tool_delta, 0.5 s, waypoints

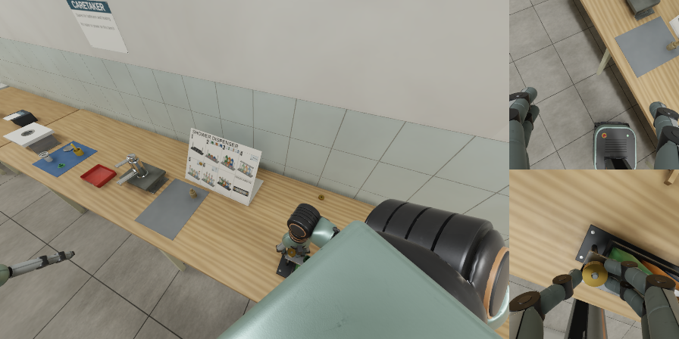R 134 704 247, 0 100 0, 100 0 6, 24, tips 0 -22 146, 12 20 147, -12 19 147. L -505 470 113, -20 91 37, 82 -5 56, 126, tips 0 75 145, 12 -74 147, -12 -74 147. Base. Head -35 47. Camera 1677, 0 73 68, 100 0 0

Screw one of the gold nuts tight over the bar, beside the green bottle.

R500500500500501514481t500521491i500483494m500484494 L500500500 B500500500
